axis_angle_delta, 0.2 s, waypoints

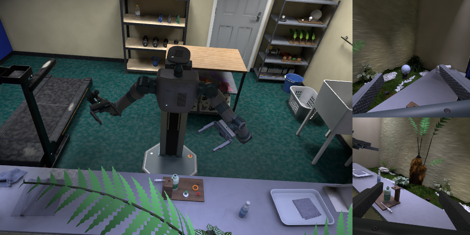R 366 -423 364, 74 67 -7, 67 -74 -1, 128. L 573 188 434, 61 -79 -7, -76 -60 25, 128. Base. Camera 1502 -27 1388, -76 2 -65, -3 100 7

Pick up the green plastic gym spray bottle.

right position: 1.3 2.7 -1.7; rotation: -0.67 0.72 0.19 1.4; gripper: 12.3
left position: 0.2 -0.9 -2.1; rotation: 0.60 0.78 0.15 6.9; gripper: 11.6
